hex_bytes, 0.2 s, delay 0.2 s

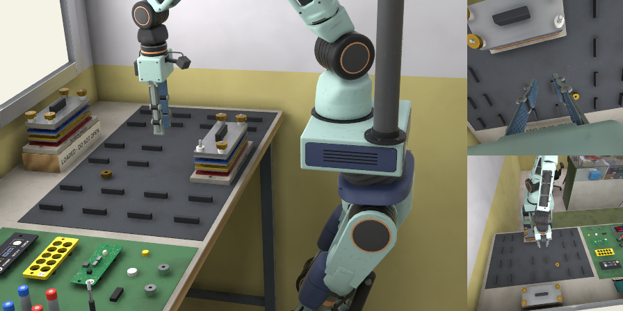R -212 659 1674, 1 100 0, -22 1 -98, 38. Base. Camera 776, -2 41 91, 100 5 0

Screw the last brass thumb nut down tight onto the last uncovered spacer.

6698328AB7F77F22DBB93800800800
